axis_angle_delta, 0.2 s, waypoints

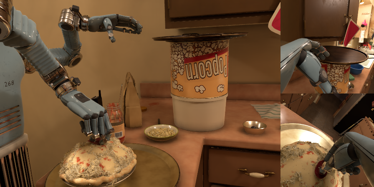R 433 25 1030, -14 3 -99, 98 -17 -14, 0, tips 18 70 129, 17 106 127, 6 69 81, -9 62 69, -21 61 62. L 415 367 1340, 68 -28 -67, -60 -74 -30, 108, tips 16 -23 126, 25 -155 127, 7 -155 127, -11 -156 122, -28 -156 103. Camera 797 -601 1332, -32 92 -23, 95 32 -5

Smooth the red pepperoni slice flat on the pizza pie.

right position: 0.1 0.0 -0.2; gripper: 0.6; thumb: -0.4 -0.3 0.0; index: -0.1 0.5 0.0; middle: 0.0 0.0 0.1; ring: 0.0 0.1 0.2; little: 0.1 0.0 0.0
left position: 0.0 0.0 0.0
